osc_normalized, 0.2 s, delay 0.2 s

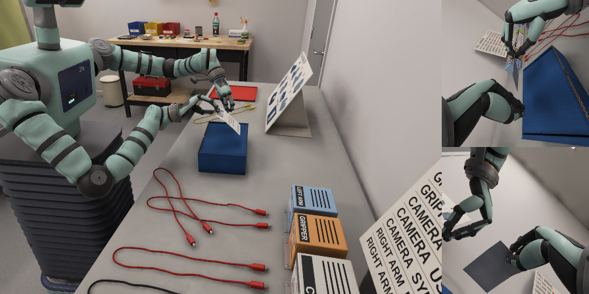R 578 -20 185, 94 0 -34, 34 0 94, 0, tips 14 35 103, 19 43 105, 3 43 105. L 612 85 145, 25 -1 -97, -51 85 -14, 0, tips 11 -34 104, 19 -40 105, 4 -42 105. Base. Camera 664 -851 532, -7 86 -50, 100 9 1

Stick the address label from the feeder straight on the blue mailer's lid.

[0.004, 0.007, -0.024, 0.000, 0.000, 0.000, 1.00, 0.000, 0.000, 0.000, 0.000, 0.000, 0.000, 0.001, -0.003, -0.007, 0.001, 0.005, -0.001, 0.000, 0.000, 0.000, 1.00, 0.000, 0.000, 0.000, 0.000, 0.000, 0.000, 0.000, 0.000, 0.000, 0.000, 0.000, 0.000]
